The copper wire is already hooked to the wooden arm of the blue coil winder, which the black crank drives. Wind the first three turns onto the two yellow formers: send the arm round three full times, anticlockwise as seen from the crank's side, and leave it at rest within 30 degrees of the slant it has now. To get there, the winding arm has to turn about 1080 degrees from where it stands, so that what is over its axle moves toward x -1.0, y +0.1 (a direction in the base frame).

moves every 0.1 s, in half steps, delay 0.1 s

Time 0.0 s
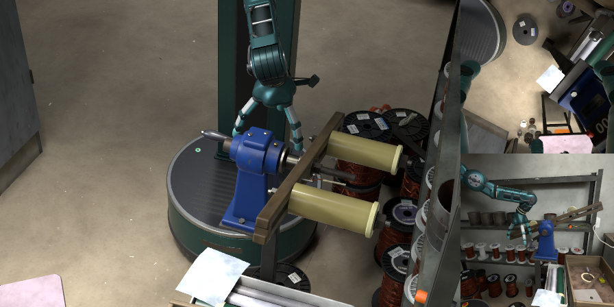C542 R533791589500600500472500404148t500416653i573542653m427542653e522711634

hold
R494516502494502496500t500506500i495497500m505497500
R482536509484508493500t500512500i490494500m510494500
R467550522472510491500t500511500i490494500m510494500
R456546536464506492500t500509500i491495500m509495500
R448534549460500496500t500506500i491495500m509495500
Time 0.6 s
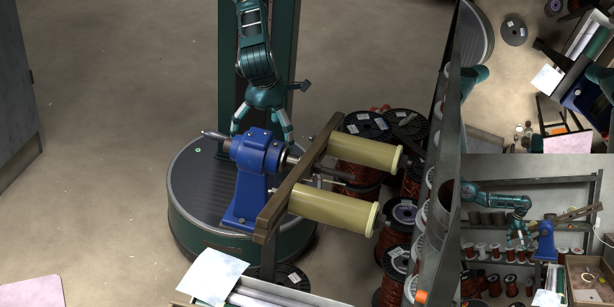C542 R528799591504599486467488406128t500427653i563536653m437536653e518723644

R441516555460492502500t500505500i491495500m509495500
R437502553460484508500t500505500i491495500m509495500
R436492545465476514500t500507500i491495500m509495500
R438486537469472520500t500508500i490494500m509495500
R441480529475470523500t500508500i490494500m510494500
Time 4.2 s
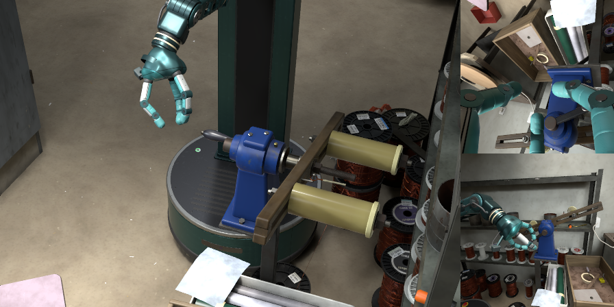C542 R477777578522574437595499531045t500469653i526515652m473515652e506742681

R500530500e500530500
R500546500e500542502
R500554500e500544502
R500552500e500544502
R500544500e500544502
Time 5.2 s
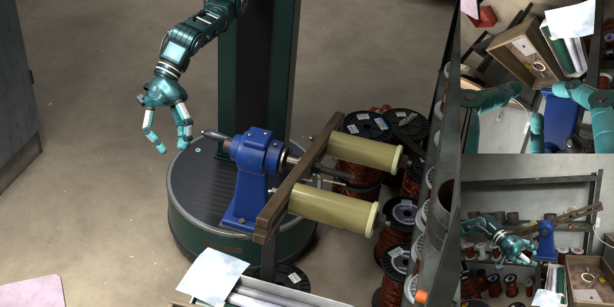C542 R477796578522574437595499531045t500469653i526515652m473515652e507761681

hold
R500500500
hold
Rt500502500i499499500m501500500
R514500495t500506500i496498500m504498500
R531500488
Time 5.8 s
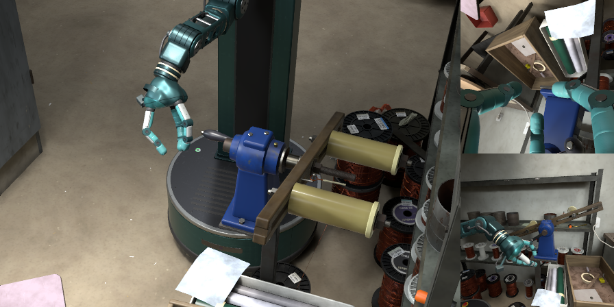C542 R478797578522574437595498531042t500471653i525515652m474515652e507762681

R549502481t500506500i496498500m504498500
R557502479t500505500i496498500m504498500
R561502479t500505500i496498500m504498500
R561500479t500505500i496498500m504498500
R557500479t500505500i496498500m504498500
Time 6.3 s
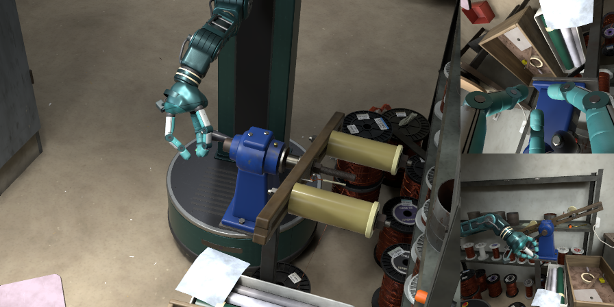C542 R492797573521574437595499531027t500480653i520511652m480512652e510762679

R549500481t500505500i496498500m504498500
R537502488t500505500i496498500m504498500
R528500491t500505500i496497500m504498500
R516500495498498500500t500505500i496497500m504498500
Rt500505500i495497500m504498500
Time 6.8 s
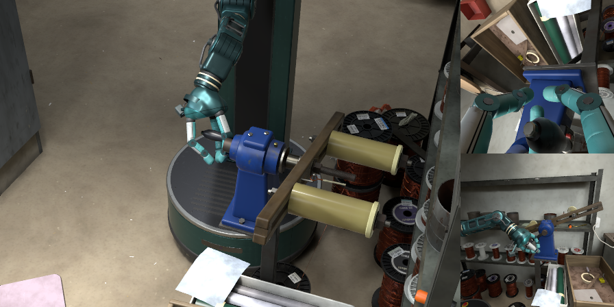C542 R501797569522574436595499531014t500487653i514508653m485508652e513762677

R500500500500500500500t500506500i495497500m504498500
Rt500506500i495497500m504498500
Rt500505500i495497500m504498500
R500502500i495497500m504498500
R498510494i495497499m504497500
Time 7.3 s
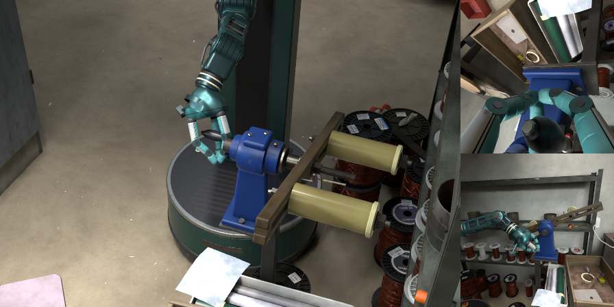C542 R501797569522574436595499531002t500494653i509505653m490506653e513762677

R493522484t500502499i495497499m505497500
R488536471m505497500
R486550461t500506497i493496496m505497497
R479552441t500505498i494496497m504498497
R474548421
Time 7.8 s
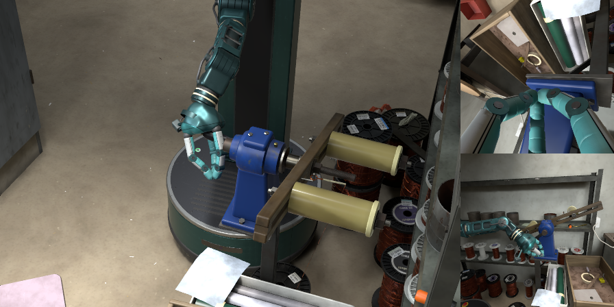C542 R498806562521574436595499531000t500493654i507504654m492504653e511759669

R469528401t500505497i493496496m505497497
R467500396i493496496m505497497
R471456409t500507497i492496496
R478414427i493496496
R483390451
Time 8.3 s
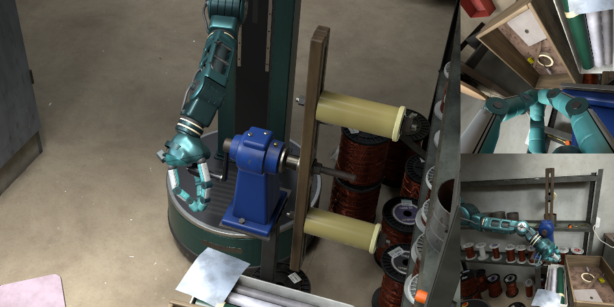C542 R491806541522573436595499531000t500494654i507504654m492504653e506746649

R488390467t500506497
R493396482t500503497i494497496m504498497
R497394488t500506497i493496496m505497497
R502390508i493496496
R509390528
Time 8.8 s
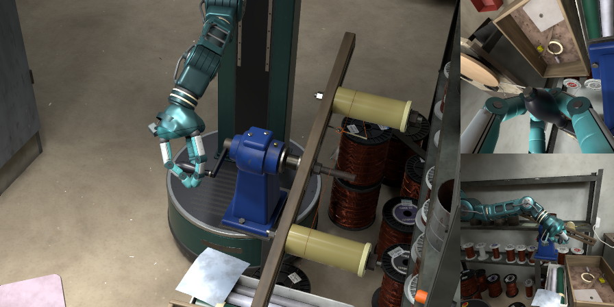C542 R489777536521574436595499531000t500494653i508505654m492504653e505741643

R519404553t500505497
R526422571
R530450587t500514492i482489488m515491490
R533480598t500525484i469482475m527484478
R533518600t500535473i461477459m537479462
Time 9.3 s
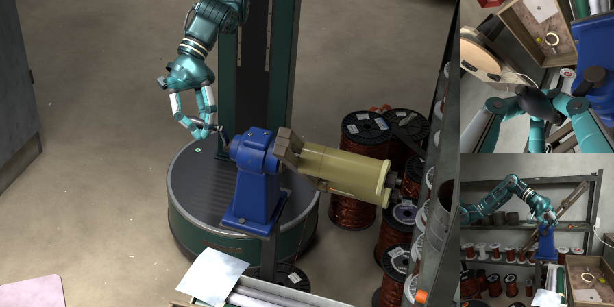C542 R495759553521574436595500531000t500494653i506503653m494504652e508749652

R531550591i462478460m536479463
R523576567t500532475
R516596543t500534474i462478461m536479464
R509608528
R507608518
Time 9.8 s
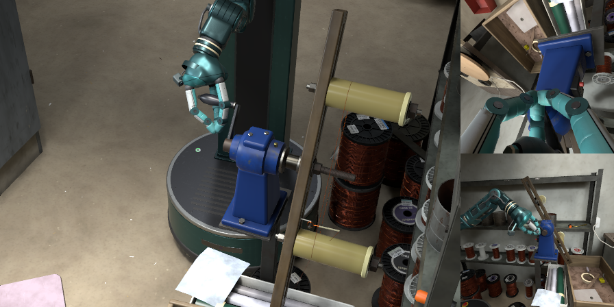C542 R501775568522574436595499531000t500495653i505503652m495503651e512759668

R502610508
R496610492
R488608465t500533475
R483598437t500531476i463479463m534480466
R476576415t500525481i469482471m528484474
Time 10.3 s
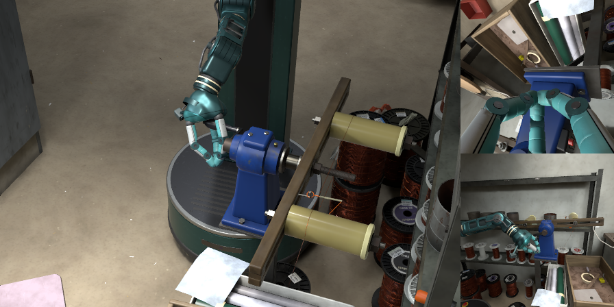C542 R500801567522574436595499531000t500495653i505503652m495503651e512761675

R469552407t500519486i476486480m521488482
R467514408t500513491i483490487m514492489
R465482410t500506496i492495494m506497496
R470446423t500504498i497498498m500500499
R477414435t500504498i497498498
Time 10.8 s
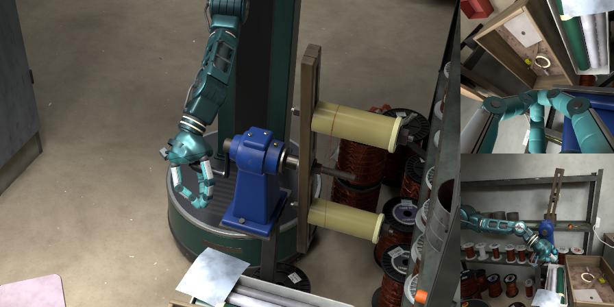C542 R492809544522574437595498531000t500493652i507504652m493504651e507748651

R483392451t500504498
R488388467m502499499
R495390484
R498388494
R503400510
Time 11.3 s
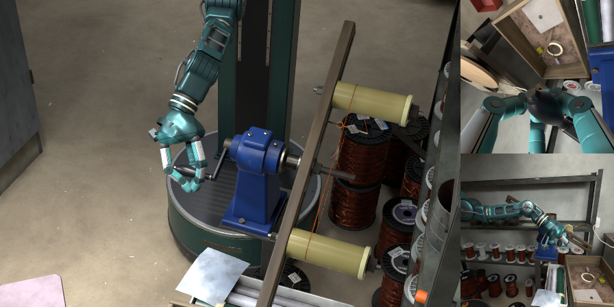C542 R489780535521574436595499531000t500493652i508505653m492505651e505741643

R507416520
R509438526
R509458526
R507480518
R504494508
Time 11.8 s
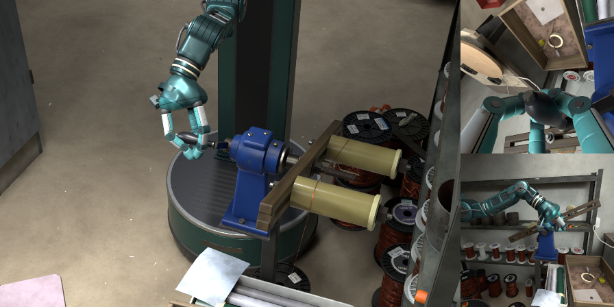C542 R490765540521574436595499531000t500493652i507504652m492505651e506743645

Rt500502498
hold
hold
R502492508
R507482520m503498499
R514472539t500498500i500500501m498501501
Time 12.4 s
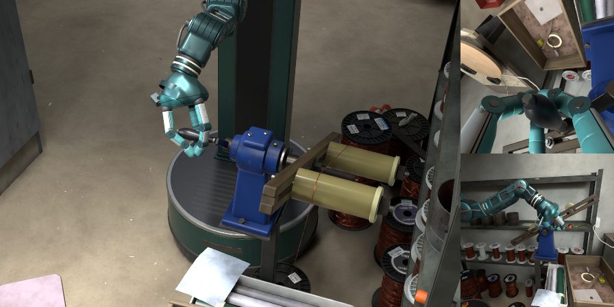C542 R491765541522574436595499531000t500492652i507504652m492505651e506743645

R521468557t500499500i503502500m499500501
R528478579t500498499m500500501
R533500602t500500499i499499499m502499501
R533542606i499499499m503498500
R531576591t500502499m507496499
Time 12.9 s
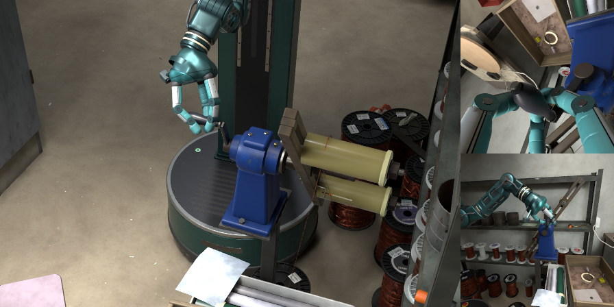C542 R497760557521574436595500531011t500485653i510506653m488507655e510753658

R523596561t500510495i488493492m516491490
R514606535t500521487i474485479m527485477
R505610518t500530478i464479465m534480463
R502610508t500527480
R498606492t500525482m533481466
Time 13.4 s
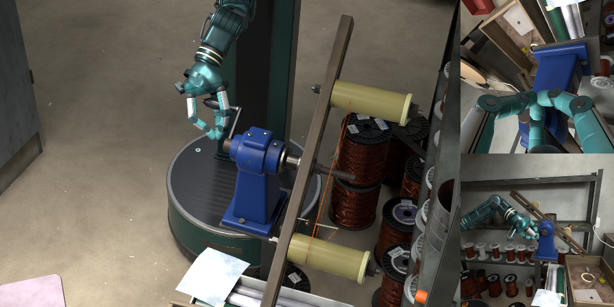C542 R501785569522574437595499531000t500493649i506503650m496502650e512761675

R491604474t500525482
R483600445t500521486i471483474m529483472
R474584417t500515490i477487481m523487480
R467554402t500509494i484491488m516491487
R465524400t500502498i492495495m508495494
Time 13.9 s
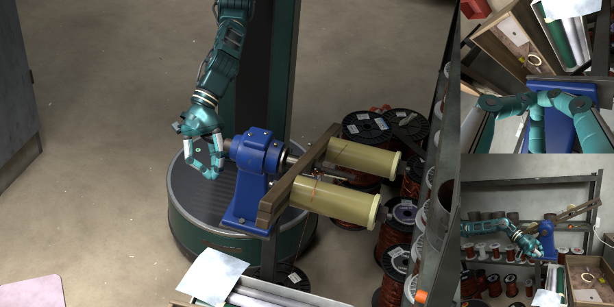C542 R497808558522574436595499531000t500493649i506503650m495503651e510756662

R467482410t500496501i501500500m500500499
R470446421t500496501i501501500m499501500
R477414437t500497501
R484396453t500507496i488493492m511494492
R490390470t500520488i474485479m524486479
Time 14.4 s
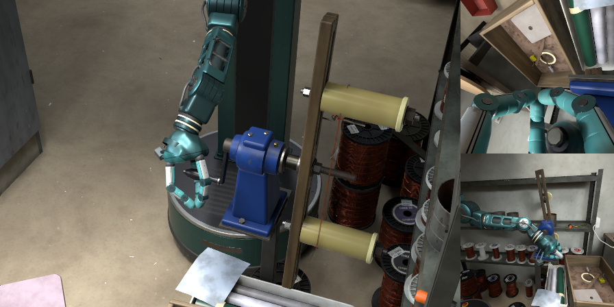C542 R490798538522573436595499531003t500488650i509505651m494504651e505742644

R495388482t500527481i467481467m532482467
R500382498t500520486i472484474m527485474
R505382518t500513491i479488483m520488483
R514396545t500507495i487492490m513492490
R523412565t500501499i494497496m506497496
